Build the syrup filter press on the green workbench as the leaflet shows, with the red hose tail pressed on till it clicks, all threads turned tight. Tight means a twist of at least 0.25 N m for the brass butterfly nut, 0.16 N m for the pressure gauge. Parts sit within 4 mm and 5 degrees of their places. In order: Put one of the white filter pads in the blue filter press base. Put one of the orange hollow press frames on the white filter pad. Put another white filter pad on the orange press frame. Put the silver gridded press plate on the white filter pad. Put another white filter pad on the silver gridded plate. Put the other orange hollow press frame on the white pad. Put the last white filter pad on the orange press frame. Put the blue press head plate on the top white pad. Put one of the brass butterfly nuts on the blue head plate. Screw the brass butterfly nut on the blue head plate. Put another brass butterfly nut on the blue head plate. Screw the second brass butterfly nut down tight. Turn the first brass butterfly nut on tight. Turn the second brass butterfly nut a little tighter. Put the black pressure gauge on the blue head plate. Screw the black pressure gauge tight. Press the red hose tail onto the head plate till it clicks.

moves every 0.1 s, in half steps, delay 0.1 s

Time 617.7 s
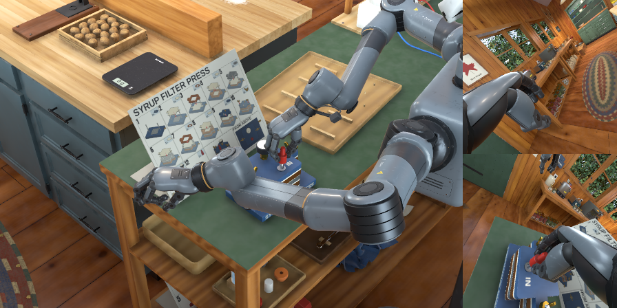C540 R531784581492600496406491467013t517530623i525562624m506557624r487538560e617720653 L455756511455589504589545492040t517482624i526425625m506425624r487460566e560703439

hold
hold
R500504496
R499508497
R501510498
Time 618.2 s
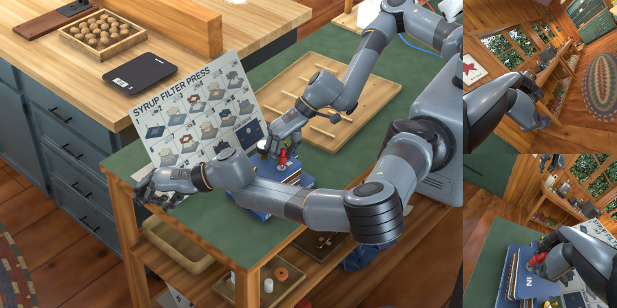C540 R531785581492600496406491467013t517530623i525562624m506557624r487538560e617721653 L455756511455589504589545492040t517482624i526425625m506425624r487460566e560703439

R502512497
R502512497
R500510496
R500510496
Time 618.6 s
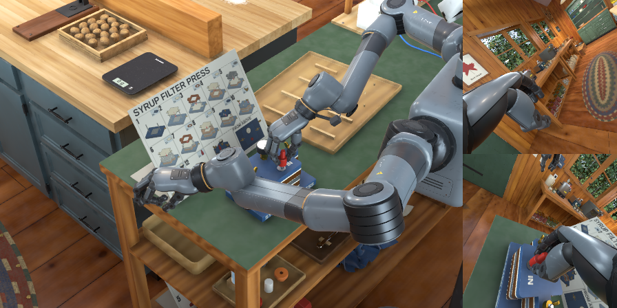C540 R531786582492600496406491467013t517530623i525562624m506557624r487538560e617722653 L455756511455589504589545492040t517482624i526425625m506425624r487460566e560703439

R500512496
R502514497
hold
hold
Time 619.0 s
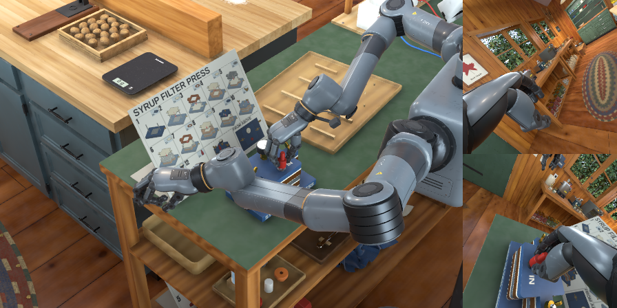C540 R531788582492600496406491467013t517530623i525562624m506557624r487538560e617723653 L455756511455589504589545492040t517482624i526425625m506425624r487460566e560703439

hold
R503506495
R503510495
R502512497
R503512495
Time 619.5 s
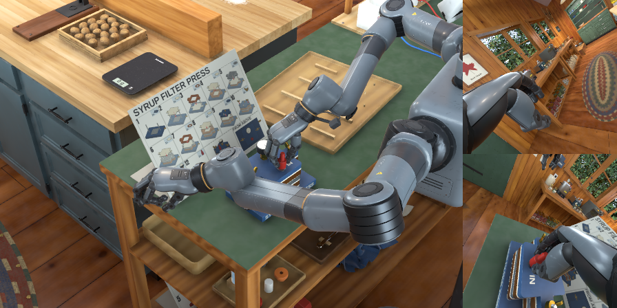C540 R531789582492600496406491467013t517530623i525562624m506557624r487538560e617724653 L455756511455589504589545492040t517482624i526425625m506425624r487460566e560703439

R503512495
R503514495
R503516495
R502520497
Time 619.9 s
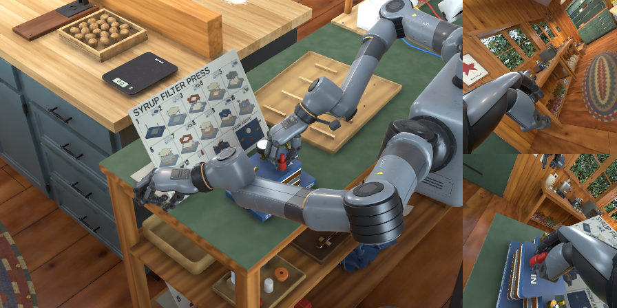C540 R531789582491600496406490467013t517530623i525562624m506557624r487538560e617725653 L456755511455589504589545492040t517482624i526425625m506425624r487460566e560703439

R502524497
R502528497501500498500
R502530497
R502534497
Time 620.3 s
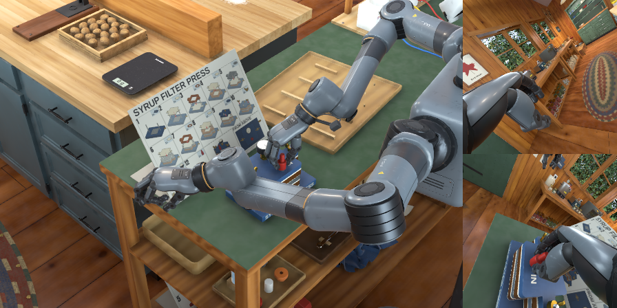C540 R531790582490599497406490467012t517531623i525562624m506557624r487538560e617726653 L456755511455589504589546492040t517482624i526425625m506425624r487460566e560703439

R502536497
R502540497
R497502496500500500500 L497506496
hold
